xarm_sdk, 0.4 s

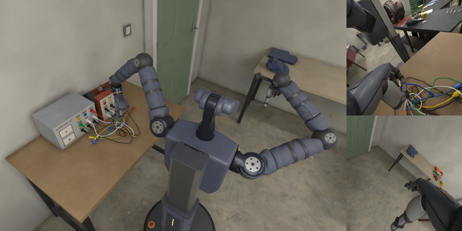R 506 -186 397, 0 0 -100, 100 0 0, 96, tips 15 -12 123, 21 106 124, 4 106 125, -13 107 122, -28 104 102. L 132 581 165, -20 7 -98, 36 93 0, 0, tips 18 -39 106, 19 -51 108, 7 -45 63, -10 -43 56, -22 -42 51. Base. Camera -583 -149 1107, 66 32 -68, 49 -87 7
right.set_servo_cartesian([505.7, -185.7, 396.8, -179.9, 0.0, 90.0])
right.set_gripper_position(850)
right.move_thumb(14.9, -12.1, 123.1)
right.move_index(21.1, 105.7, 124.2)
right.move_middle(3.9, 106.3, 125.3)
right.move_ring(-12.5, 106.7, 121.6)
right.move_little(-28.1, 104.4, 102.2)
left.set_servo_cartesian([132.1, 580.7, 164.8, -179.9, -12.2, 159.1])
left.set_gripper_position(0)
left.move_thumb(18.1, -38.7, 106.3)
left.move_index(19.3, -51.4, 108.1)
left.move_middle(6.7, -44.8, 62.9)
left.move_ring(-10.0, -42.9, 55.8)
left.move_little(-21.8, -41.6, 50.8)
base.move(0.0, 0.0, 0.0)

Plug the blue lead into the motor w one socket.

right.set_servo_cartesian([505.6, -185.9, 396.8, -179.9, 0.0, 90.0])
right.move_thumb(14.9, -12.0, 123.1)
left.set_servo_cartesian([95.3, 553.9, 152.0, -179.6, -12.2, 168.4])
left.set_gripper_position(2)
left.move_thumb(18.9, -52.9, 97.8)
left.move_index(22.1, -38.2, 98.7)
left.move_middle(6.7, -44.6, 63.2)
left.move_ring(-10.4, -42.5, 55.8)
left.move_little(-21.4, -41.3, 51.0)
base.move(0.1, 0.0, 0.0)
